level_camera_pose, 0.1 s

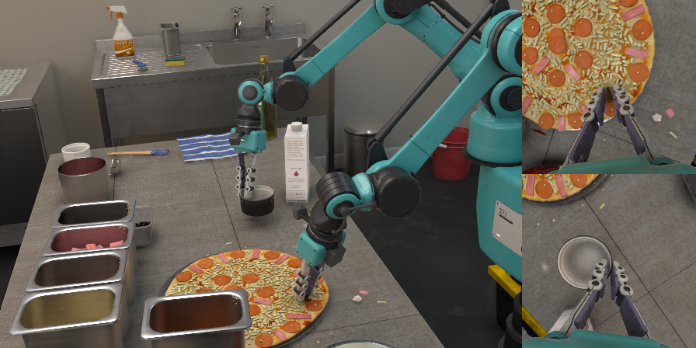R -72 676 1377, -11 97 -23, -81 5 58, 6. L 57 717 997, -23 95 24, 73 0 69, 15. Camera 755, -2 42 91, 100 4 0
R482669594489597477419505558006 L514679499477595524573500569015

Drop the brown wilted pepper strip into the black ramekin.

R482668594489597476419505558000 L514680499
